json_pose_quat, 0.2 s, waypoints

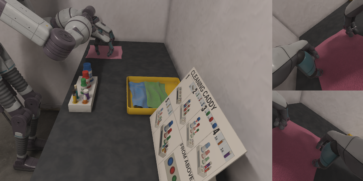R 572 215 32, -1 1 -100, 100 -2 -1, 49, tips 22 23 153, 30 92 155, 6 92 154. L 567 417 33, 0 1 -100, -100 0 0, 49, tips 22 -23 154, 30 -92 155, 6 -93 154. Base. Camera 716 -1167 611, 6 84 -54, 100 -4 6
{"right": {"position": [0.572, 0.215, 0.032], "rotation": [0.008, -0.713, -0.701, -0.002], "gripper": 0.049, "thumb": [0.022, 0.023, 0.153], "index": [0.030, 0.092, 0.155], "middle": [0.006, 0.092, 0.154]}, "left": {"position": [0.567, 0.417, 0.033], "rotation": [0.001, -0.706, 0.708, 0.003], "gripper": 0.049, "thumb": [0.022, -0.023, 0.154], "index": [0.030, -0.092, 0.155], "middle": [0.006, -0.093, 0.154]}, "base": [0.000, 0.000, 0.000]}

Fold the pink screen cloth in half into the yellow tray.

{"right": {"position": [0.572, 0.215, 0.024], "rotation": [0.003, -0.714, -0.700, -0.005], "gripper": 0.050, "index": [0.029, 0.093, 0.155], "middle": [0.006, 0.093, 0.154]}, "left": {"position": [0.567, 0.417, 0.025], "rotation": [0.002, -0.703, 0.711, 0.003], "index": [0.029, -0.093, 0.155]}}
